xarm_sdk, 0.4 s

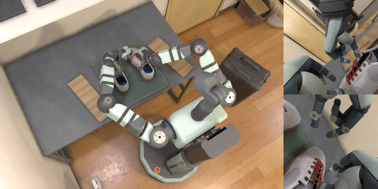R 563 -17 896, 7 -14 -99, 100 1 7, 8, tips 13 24 105, 13 53 105, 5 37 62, -8 34 55. L 597 63 927, 5 -29 -95, -27 92 -30, 9, tips 13 -24 104, 13 -55 105, 5 -37 63, -8 -34 56. Base. Camera -35 455 2260, 26 -23 -94, -52 -85 6
right.set_servo_cartesian([563.3, -16.8, 896.1, 175.8, 7.9, 90.1])
right.set_gripper_position(84)
right.move_thumb(12.5, 24.5, 104.5)
right.move_index(12.7, 53.3, 105.3)
right.move_middle(5.2, 36.8, 62.1)
right.move_ring(-8.2, 33.8, 55.1)
left.set_servo_cartesian([597.0, 63.0, 927.4, -162.8, -1.8, -164.1])
left.set_gripper_position(98)
left.move_thumb(12.7, -23.8, 104.4)
left.move_index(12.7, -54.8, 105.0)
left.move_middle(5.2, -36.6, 62.5)
left.move_ring(-8.3, -33.5, 55.7)
base.move(0.0, 0.0, 0.0)

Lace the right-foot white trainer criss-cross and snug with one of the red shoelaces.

right.set_servo_cartesian([563.8, -17.1, 890.4, 175.8, 8.0, 90.1])
right.set_gripper_position(0)
right.move_thumb(12.9, 31.8, 103.0)
right.move_index(13.2, 45.3, 103.9)
right.move_middle(5.2, 36.8, 60.8)
right.move_ring(-8.2, 33.8, 54.1)
left.set_servo_cartesian([597.0, 63.3, 927.4, -162.8, -1.8, -164.1])
left.set_gripper_position(99)
left.move_thumb(12.7, -23.3, 104.3)
left.move_index(12.7, -55.5, 105.2)
left.move_middle(5.1, -37.1, 62.1)
left.move_ring(-8.4, -33.8, 55.3)
base.move(-0.1, 0.0, 0.0)
